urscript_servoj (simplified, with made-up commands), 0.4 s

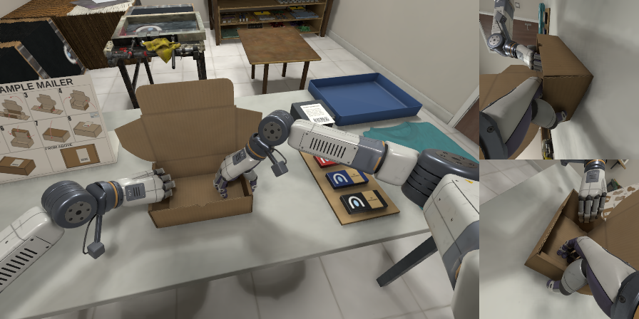R joints 62 40 -72 96 89 -64 -39, 514 -94 20, 0 -7 -100, 6 100 -7, 61, tips 15 10 124, 21 85 125, 4 85 125, -13 80 122, -27 81 109. L joints 32 48 -46 113 63 -41 -63, 547 119 38, 69 -10 -72, 7 100 -7, 17, tips 15 -32 123, 21 -66 125, 4 -63 124, -13 -61 122, -27 -62 110. Torso joints 640. Base. Head -12 46. Camera 126 -17 553, 68 -14 -72, -21 -98 0
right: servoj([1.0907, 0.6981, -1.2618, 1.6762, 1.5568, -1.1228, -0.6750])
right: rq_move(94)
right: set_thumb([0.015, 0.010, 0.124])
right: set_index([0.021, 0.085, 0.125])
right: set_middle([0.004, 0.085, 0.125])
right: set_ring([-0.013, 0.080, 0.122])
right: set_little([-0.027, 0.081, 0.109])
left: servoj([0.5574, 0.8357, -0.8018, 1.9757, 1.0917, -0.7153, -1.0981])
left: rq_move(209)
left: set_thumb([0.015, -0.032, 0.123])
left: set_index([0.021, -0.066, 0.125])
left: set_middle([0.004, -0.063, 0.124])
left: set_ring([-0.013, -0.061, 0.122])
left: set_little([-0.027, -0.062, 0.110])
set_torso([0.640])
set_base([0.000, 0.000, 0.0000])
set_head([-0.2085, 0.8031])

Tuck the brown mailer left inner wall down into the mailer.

right: servoj([1.0897, 0.6910, -1.2747, 1.6668, 1.5415, -1.1287, -0.6723])
right: rq_move(96)
right: set_index([0.021, 0.083, 0.126])
right: set_middle([0.004, 0.086, 0.126])
right: set_little([-0.028, 0.081, 0.109])
left: servoj([0.5593, 0.8679, -0.8001, 1.8833, 1.4726, -0.6366, -1.4479])
left: rq_move(254)
left: set_thumb([0.018, -0.060, 0.111])
left: set_index([0.020, -0.043, 0.117])
left: set_middle([0.005, -0.055, 0.121])
left: set_ring([-0.012, -0.055, 0.120])
set_base([0.000, 0.000, -0.0001])
